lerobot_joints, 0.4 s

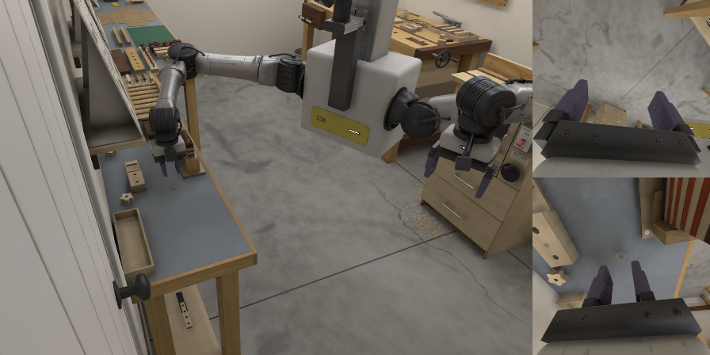R joints 98 62 -107 107 -89 80 -20, 490 -349 71, -1 0 -100, -90 43 0, 32. L joints 10 114 12 123 122 -94 35, 322 410 316, 0 0 -100, 0 -100 0, 94. Torso joints 358. Base. Camera 1080 531 784, -62 -52 -59, -65 76 2
{"right_j1.pos": 97.6, "right_j2.pos": 62.0, "right_j3.pos": -106.7, "right_j4.pos": 107.3, "right_j5.pos": -89.5, "right_j6.pos": 79.9, "right_j7.pos": -19.8, "right_grip.pos": 34, "left_j1.pos": 10.1, "left_j2.pos": 114.2, "left_j3.pos": 11.9, "left_j4.pos": 123.3, "left_j5.pos": 122.3, "left_j6.pos": -94.4, "left_j7.pos": 35.0, "left_grip.pos": 100, "t1.pos": 357.5, "forward.pos": 0.0, "left.pos": 0.0, "turn_left.pos": 0.0}

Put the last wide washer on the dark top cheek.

{"right_j1.pos": 95.9, "right_j2.pos": 61.0, "right_j3.pos": -106.9, "right_j4.pos": 106.4, "right_j5.pos": -90.6, "right_j6.pos": 78.1, "right_j7.pos": -19.4, "right_grip.pos": 34, "left_j1.pos": 10.2, "left_j2.pos": 114.1, "left_j3.pos": 11.8, "left_j4.pos": 123.3, "left_j5.pos": 122.2, "left_j6.pos": -94.4, "left_j7.pos": 35.0, "left_grip.pos": 100, "t1.pos": 357.6, "forward.pos": 0.1, "left.pos": 0.0, "turn_left.pos": 0.0}
